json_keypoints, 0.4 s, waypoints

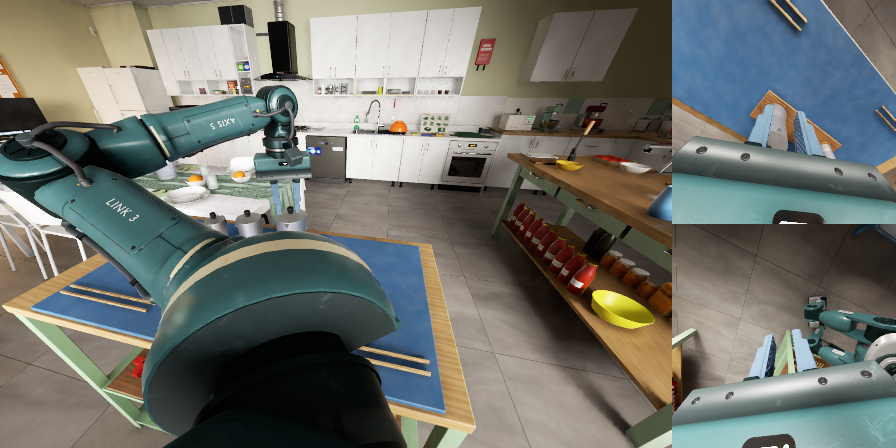R 331 -318 1092, -1 0 -100, -99 -11 1, 25. L 87 563 1098, -1 -1 -100, -100 7 1, 30. Base. Head 73 30. Camera 56 86 1323, 25 83 -50, 96 -29 0
{"right": {"points": [332.2, -318.1, 1211.7, 352.9, -315.0, 1091.4, 308.5, -320.0, 1092.0]}, "left": {"points": [88.0, 564.1, 1217.8, 61.9, 565.2, 1098.0, 112.2, 561.8, 1097.6]}, "base": [0.0, 0.0, 0.000], "head": [1.273, 0.524]}

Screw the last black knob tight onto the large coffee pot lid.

{"done": true}
